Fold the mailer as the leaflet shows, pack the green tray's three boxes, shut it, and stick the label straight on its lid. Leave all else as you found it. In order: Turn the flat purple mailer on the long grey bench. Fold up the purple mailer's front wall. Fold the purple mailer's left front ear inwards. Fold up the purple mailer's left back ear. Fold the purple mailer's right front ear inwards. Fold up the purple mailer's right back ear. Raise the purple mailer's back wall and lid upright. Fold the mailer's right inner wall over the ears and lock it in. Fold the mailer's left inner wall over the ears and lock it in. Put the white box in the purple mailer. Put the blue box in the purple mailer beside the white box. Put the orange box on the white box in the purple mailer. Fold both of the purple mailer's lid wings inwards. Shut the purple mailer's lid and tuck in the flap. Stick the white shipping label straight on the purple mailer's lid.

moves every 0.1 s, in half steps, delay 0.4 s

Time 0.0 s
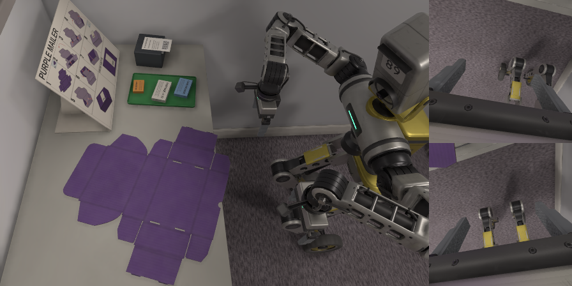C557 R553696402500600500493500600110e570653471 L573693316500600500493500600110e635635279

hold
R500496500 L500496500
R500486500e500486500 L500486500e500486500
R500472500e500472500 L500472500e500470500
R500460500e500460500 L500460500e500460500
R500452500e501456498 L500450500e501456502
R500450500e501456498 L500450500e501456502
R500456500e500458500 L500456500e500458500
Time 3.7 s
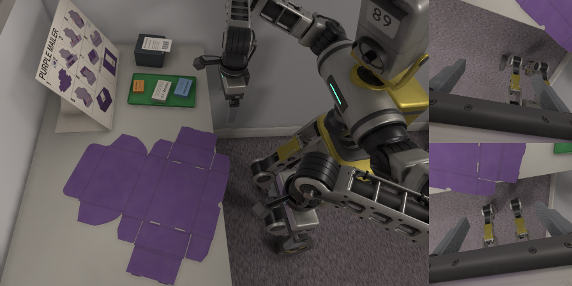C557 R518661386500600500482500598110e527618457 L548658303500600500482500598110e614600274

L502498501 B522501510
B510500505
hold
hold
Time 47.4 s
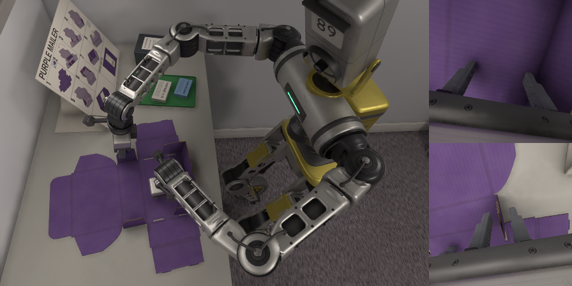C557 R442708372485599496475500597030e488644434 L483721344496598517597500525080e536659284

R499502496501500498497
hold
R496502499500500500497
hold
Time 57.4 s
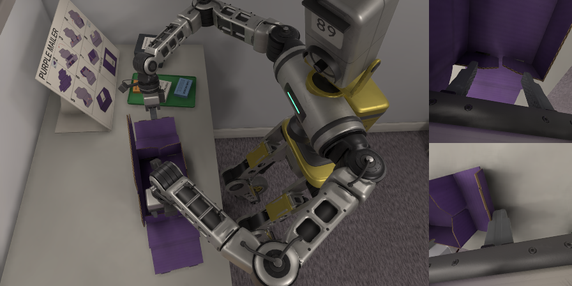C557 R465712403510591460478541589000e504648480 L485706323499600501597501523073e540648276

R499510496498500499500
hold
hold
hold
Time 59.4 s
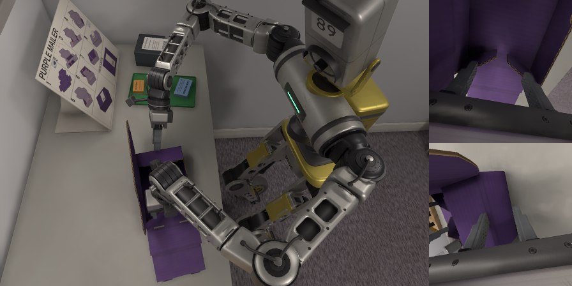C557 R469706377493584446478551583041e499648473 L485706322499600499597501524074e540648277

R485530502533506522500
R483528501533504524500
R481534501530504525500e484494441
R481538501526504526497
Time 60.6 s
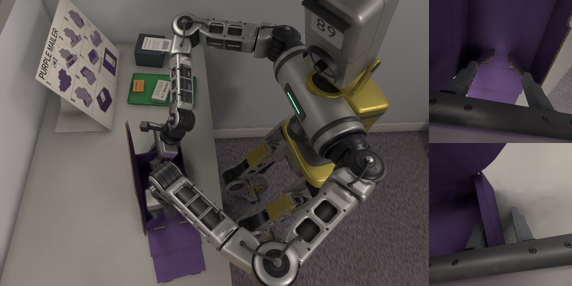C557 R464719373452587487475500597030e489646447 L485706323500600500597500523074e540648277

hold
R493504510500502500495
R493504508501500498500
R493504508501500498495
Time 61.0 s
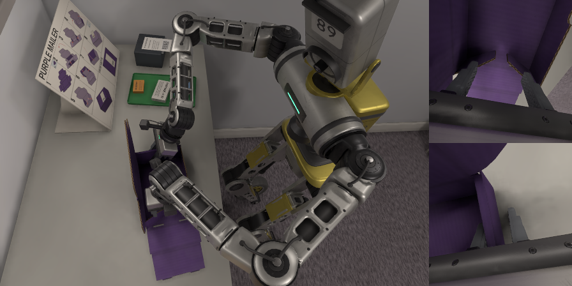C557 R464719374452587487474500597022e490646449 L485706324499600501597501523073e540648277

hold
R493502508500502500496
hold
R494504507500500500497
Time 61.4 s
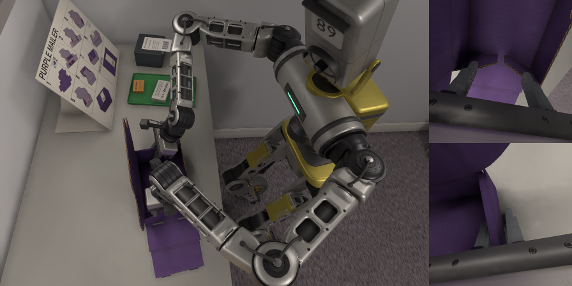C557 R464719375452587487474500597013e490646449 L485706324499600501597501523073e540648277

hold
R492502506500500500510
R490500507498500506500
R488496505497500512500
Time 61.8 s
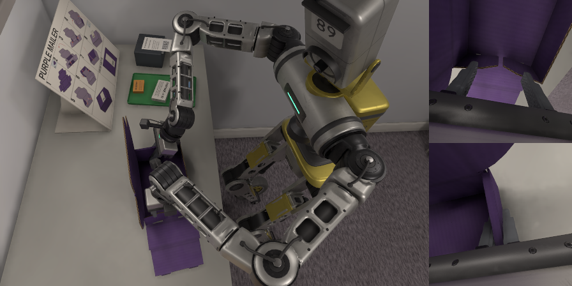C557 R464719375452587487474500597009e490646449 L485706324499600501597501523073e540648277

R491496504e501494504
R494500507499500504500
R493502508
R493506508
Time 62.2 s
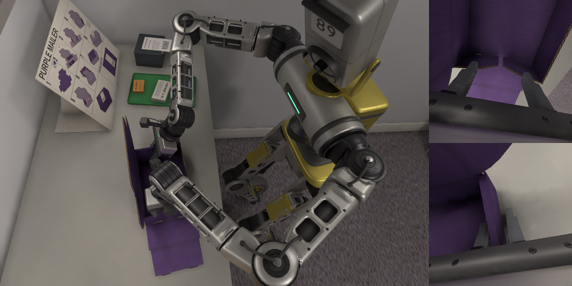C557 R463719376450585487475500597019e490646450 L485706324499600500597501523073e540648277

R493510508
R493516508
R493522510
R492526512
R492530512
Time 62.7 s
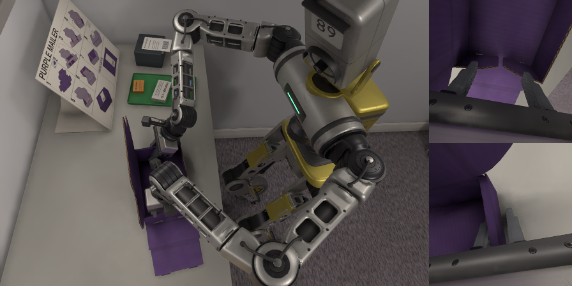C557 R462718376447584486474500597019e490645451 L485706324499600501597501523073e540648277

R492534514
R492536514
hold
R493532510
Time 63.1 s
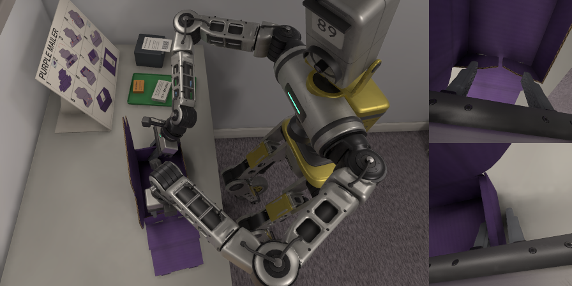C557 R462719376447584485474501597019e490646451 L485706323499600501597501524073e540648277

R491528508
R492526506
R493522504
hold
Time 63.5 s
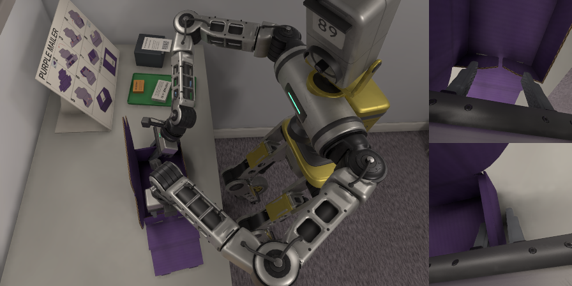C557 R463720376448584485474501597019e490646451 L485706323499600501597501524073e540648277

hold
R492514506
R491506508
R491502510
R490500512
R490500512
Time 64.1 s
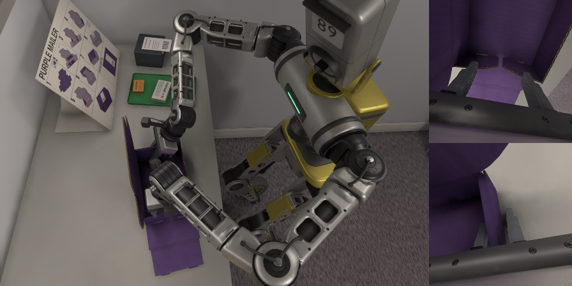C557 R463720376449585485474501597019e490646451 L485706323499600500597501524073e540648277

R493504510
R493508508
R493512508
R493518508
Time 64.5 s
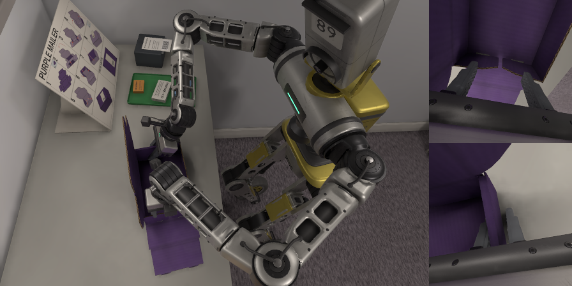C557 R462719377448584486474500597019e490646451 L485706323499600501597501523073e540648277

R493524510
R495528511
R494532513e501508498
R494538513
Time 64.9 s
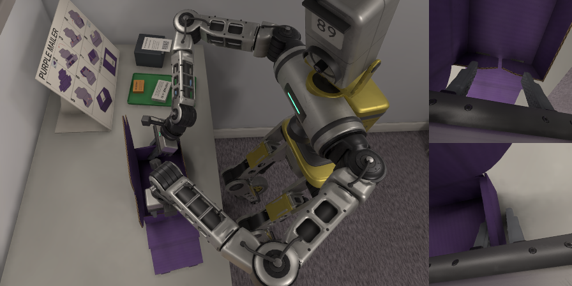C557 R462719377447584486474500597019e490646452 L485706323499600501597501523073e540648277

R492542514
R492544514
R491546516
hold
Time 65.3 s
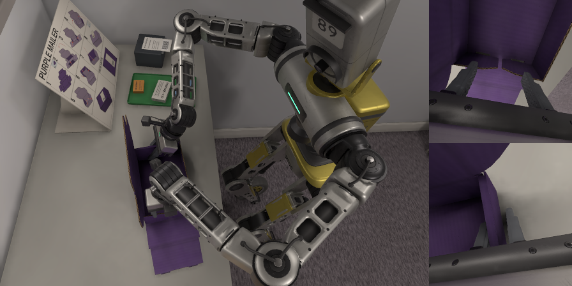C557 R462719377448584485474501597019e490646452 L485706323499600501597501523073e540648277

hold
R491530510
R492518506
R494506500
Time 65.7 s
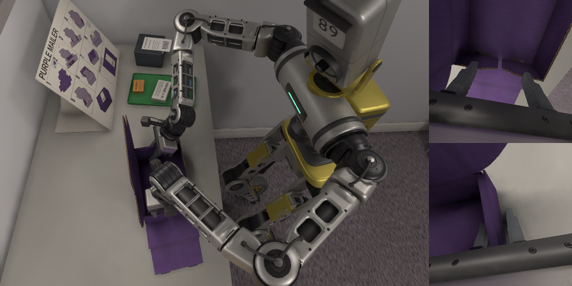C557 R462720377449585485474502597019e490646452 L485706323499600501597501524073e540648277

R494498498500500506495
R495498496
R494504500501502504495
R494504498
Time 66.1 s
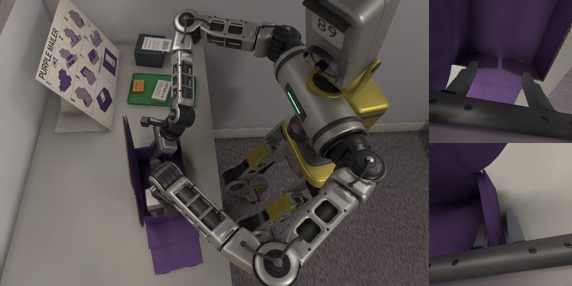C557 R463720377450585486474501597019e490646451 L485706323499600500597501524073e540648277

R496504501501500502497
hold
hold
R496504501499500502500
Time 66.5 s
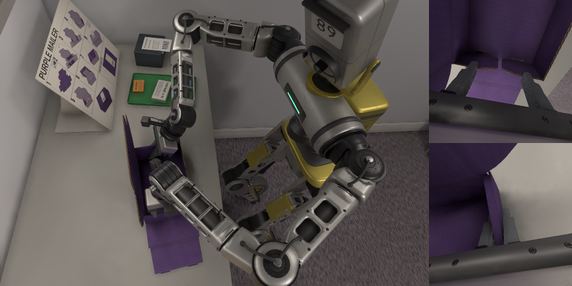C557 R463719376448584486475500597010e490646451 L485706323499600500597501523073e540648277

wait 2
R495508503
R494512505
R494516507
R493522508
R493530508
R493536510
R493542510
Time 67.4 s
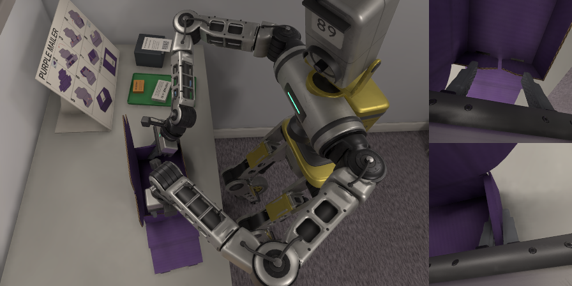C557 R462719376448584486475500597009e490646451 L485706323499600501597501523073e540648277

R492548512
R494550513
R494552513
hold
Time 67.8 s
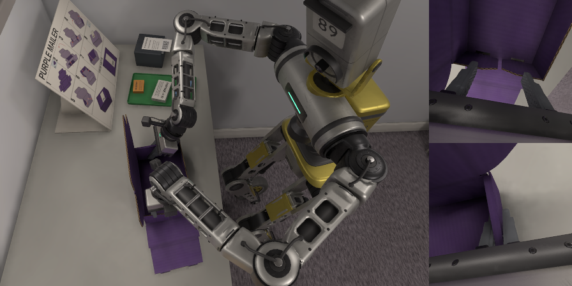C557 R462719376447584486475500597009e490646451 L485706323499600501597501524073e540648277

R494552513
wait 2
R494550515504500499500e500514494
R493548519506500500504
R493548519508500500500
R493546519510500501500
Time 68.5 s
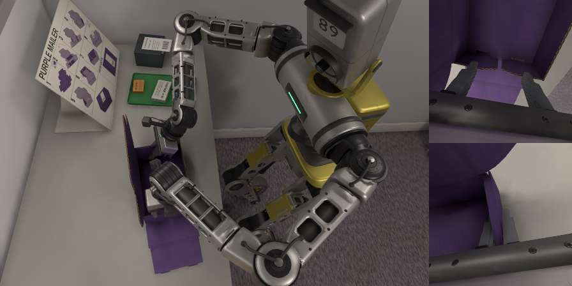C557 R462719376446583486475500597009e490647451 L485706323499600501597501524073e540648277

R491544518509500505500
R491544518509502505500
hold
hold
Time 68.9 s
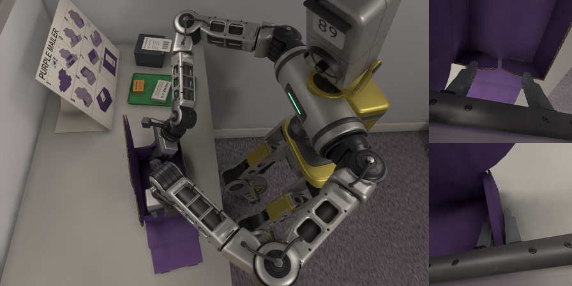C557 R462720376448584487474499597013e490646450 L485706323499600501597501524073e540648277

hold
R490534520510506507504
R490526522514508508500
R490522522514508508500
R488520519510508507500
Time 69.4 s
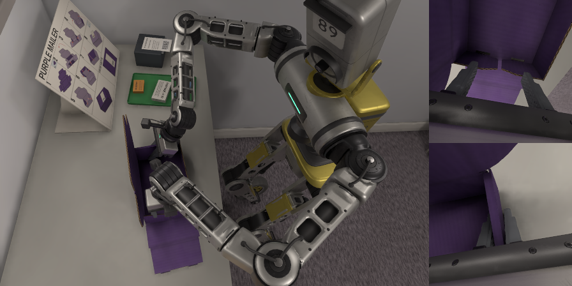C557 R463720377448585488473497596013e490646450 L485706323499600501597501524073e540648277

R488522519510508509500
R488526519510508509500
R488532519
R488538521
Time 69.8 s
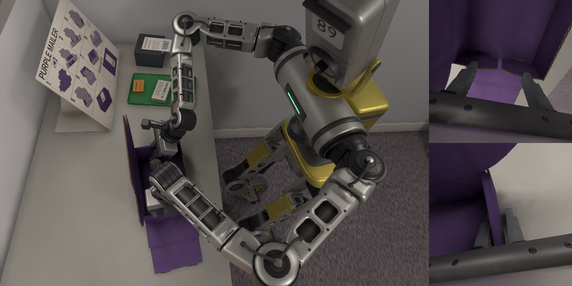C557 R462720378447585493475492597019e490645448 L485706323499600501597501524073e540648277

R487544523512508508500
R487550523
R487552523
hold
hold
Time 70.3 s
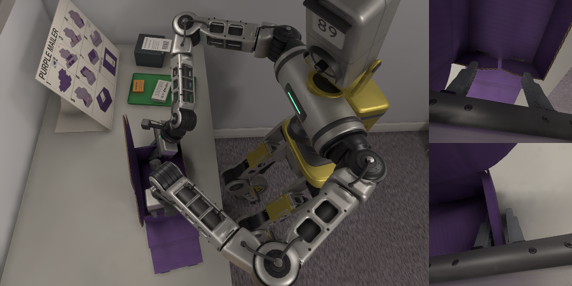C557 R462720378447585493475492597019e490646448 L485706323499600501597501524073e540648277

hold
hold
R490546514503506505500 L502512499
R492544506495504503500 L502494499499498498495
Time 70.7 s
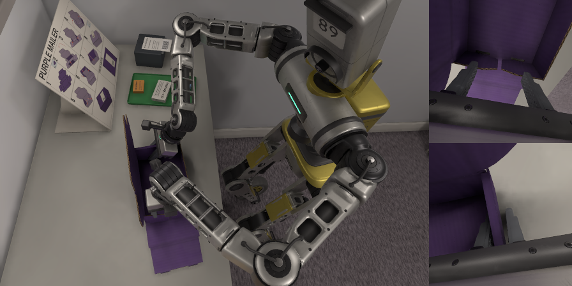C557 R462720378447585494476491597019e489646447 L485706323499600501597501524073e540648277

R494538500491500502500 L502478492500488500500
R495532496489498503500e503516505 L501466484499476502495
R492532498 L501476475500468500500
R491532502498500508500 L501494473501466498495
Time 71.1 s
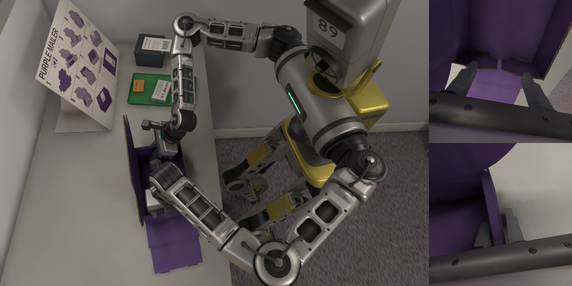C557 R462720377447585493476493597018e490646448 L485706323499600500597500523074e540648277

L502504471501464498500
L502506471500464500495
L502508471500464500500
L503508474500464500495
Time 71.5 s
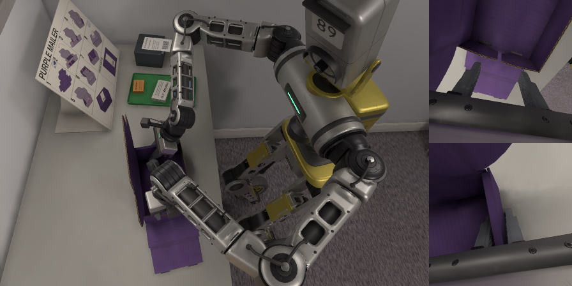C557 R463720376450585486475501597017e490646450 L486700320499600500593501538063e542646274

L503506474501462498500
L502506471501464498495
L502508471500464500500
L502508471500464500495
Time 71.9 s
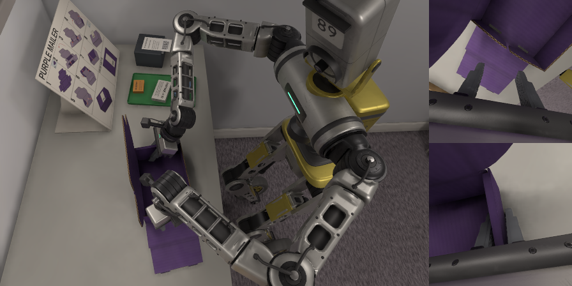C557 R463720376449585486475501597017e490646450 L488701314499600500579500561053e546646271

L504508472501464498500
L502508471501464498495e516494488
L502510471500464500500
L503512470500464500495
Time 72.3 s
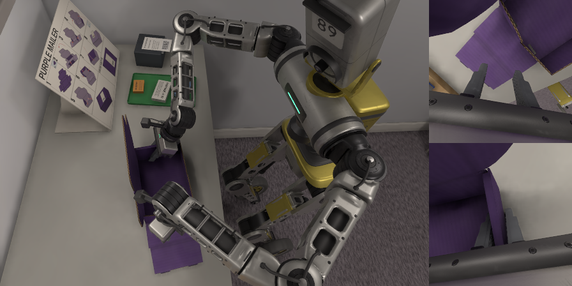C557 R463720376449585486474500597017e490646450 L489701308499600500560500580043e549647268

L505516468501464498500
L506522466501464498495
L504528464498464499500
L505536460498464499495
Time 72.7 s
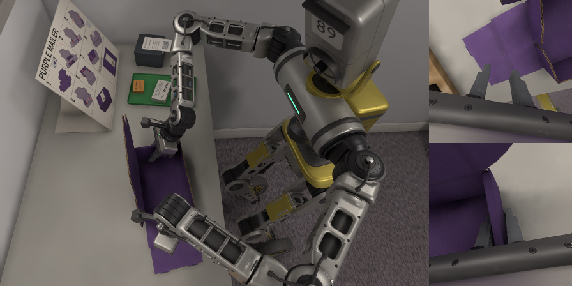C557 R463720376449585486474501597017e490646450 L490702302499600500536500593033e553646266

L508544459500464500500
L508548457500464500495
L507550460501466498500
L503550468501470498496
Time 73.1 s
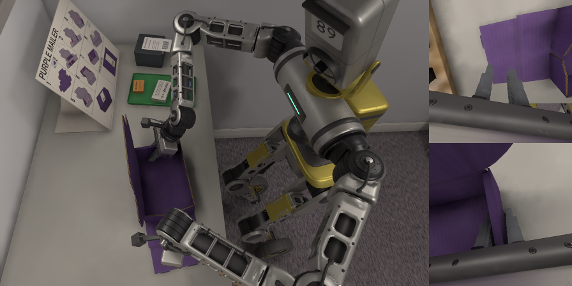C557 R463720376449585486474500597017e490646450 L492706295499600500509500600023e557648263

L499544481500482500500
L499536498500494500497
L495522509
L494508515
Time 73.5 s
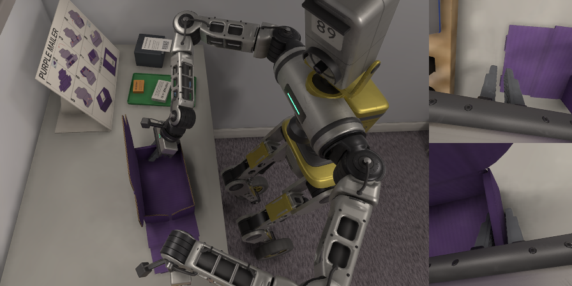C557 R463720376449585486474500597017e490646450 L495716286500600500483500599013e561652261

L491504518
L491502516
L492500512
L493498510
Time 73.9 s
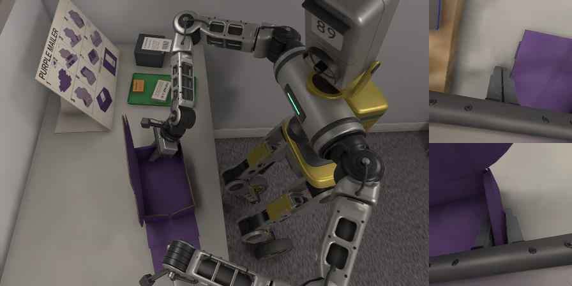C557 R463720376449585486474500597017e490646450 L495722284500600500475500597001e562655262

hold
hold
L495500511
hold
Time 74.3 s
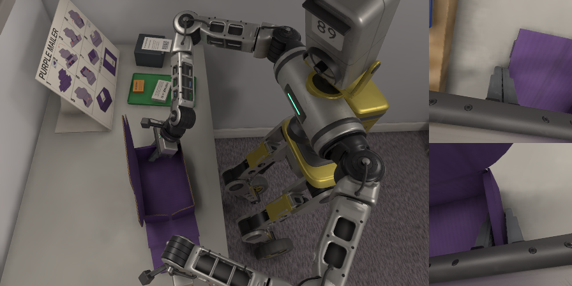C557 R463720376449585486474500597017e490646451 L495722286500600499474501597000e560655262

hold
L493488510e496488501
L493474510
L494464515510502503500
L493464519515500504500
L491468524524500505500
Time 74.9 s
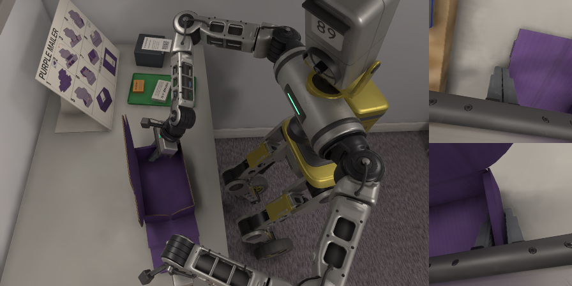C557 R463720376449585486474500597017e490646451 L495722286500600499474501597000e560655262

L489476532531502507500
L489488538535502508500
L488496542537502509500
L485506552537502509500
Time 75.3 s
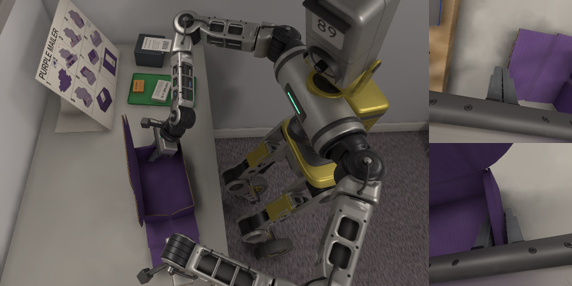C557 R463720376449585486474500597017e490646450 L494714288498600505474495596000e562652261

L484510547533500508500
L486520540527500506500
L489532530519500506500
L491538524513500504500
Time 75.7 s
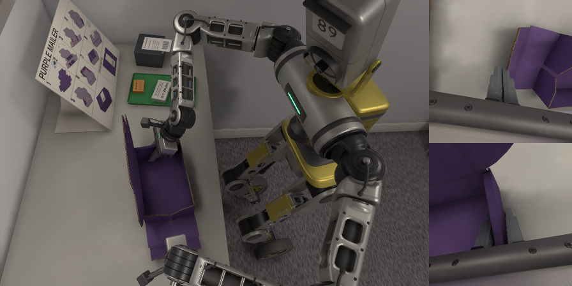C557 R463720376449585486474501597017e490646450 L492711295492595529476470592000e565653260

L494540515508500500500
L496528507
L496516505
hold
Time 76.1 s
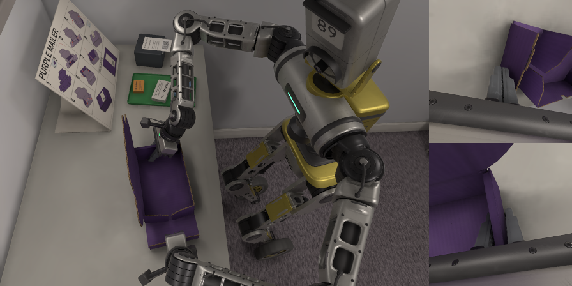C557 R463720376449585486474500597017e490646450 L490715302487589545478454586000e566657260

hold
L495492509500502500500
L493474517504500501521
L492456527508498507500e506484493
L490454535513496512540e513484491
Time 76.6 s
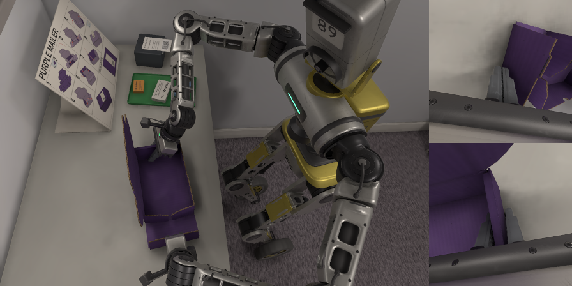C557 R463720376449585486474500597017e490646450 L490718303487587547478451584000e566660261

L487464546516494515500
L483480558518492516530
L482494561511494512500
L482502561502494509500
